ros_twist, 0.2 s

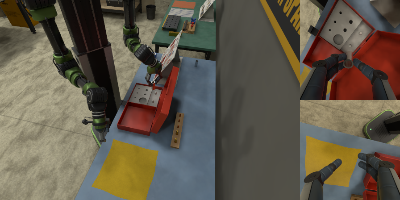R 498 -221 152, 0 0 -100, -86 52 0, 39, tips 0 -29 145, 12 27 146, -12 27 146. L 366 192 205, 0 -3 -100, 29 96 -3, 13, tips 0 14 145, 12 -16 146, -12 -16 146. Base. Camera 1029 -306 947, -55 39 -74, 58 82 0

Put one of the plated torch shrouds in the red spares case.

right_twist: {linear: {x: 0.000, y: 0.000, z: 0.000}, angular: {x: 0.00, y: 0.00, z: 0.00}}
right_gripper: {position: 0.039}
right_thumb: {thumb_x: 0.000, thumb_y: 0.000, thumb_z: 0.000}
right_index: {index_x: 0.000, index_y: 0.000, index_z: 0.000}
right_middle: {middle_x: 0.000, middle_y: 0.000, middle_z: 0.000}
left_twist: {linear: {x: 0.001, y: -0.014, z: -0.207}, angular: {x: 0.00, y: 0.04, z: 0.44}}
left_gripper: {position: 0.000}
left_thumb: {thumb_x: 0.000, thumb_y: 0.000, thumb_z: 0.000}
left_index: {index_x: 0.000, index_y: 0.000, index_z: 0.000}
left_middle: {middle_x: 0.000, middle_y: 0.000, middle_z: 0.000}
cmd_vel: {linear: {x: 0.000, y: 0.000}, angular: {z: 0.00}}
